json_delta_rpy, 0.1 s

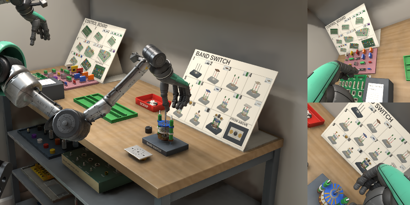R 247 -726 1005, 0 0 -100, 92 -40 0, 25, tips 15 27 125, 21 68 126, 4 66 126, -13 64 121, -27 67 109. L 506 -67 1127, 0 0 -100, -100 0 0, 96, tips 15 12 123, 21 -106 124, 4 -106 125, -13 -107 122, -28 -104 102. Base. Camera -1091 -1107 1525, 89 30 -34, 32 -95 1

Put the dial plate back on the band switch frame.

{"right": {"grip": 0.85, "thumb": {"thumb_x": 0.0, "thumb_y": -11.3, "thumb_z": -1.5}, "index": {"index_x": 0.6, "index_y": 10.0, "index_z": -1.9}, "middle": {"middle_x": 0.6, "middle_y": 12.4, "middle_z": -0.5}, "ring": {"ring_x": 1.1, "ring_y": -8.1, "ring_z": -19.6}, "little": {"little_x": 3.1, "little_y": -13.0, "little_z": -15.2}}}
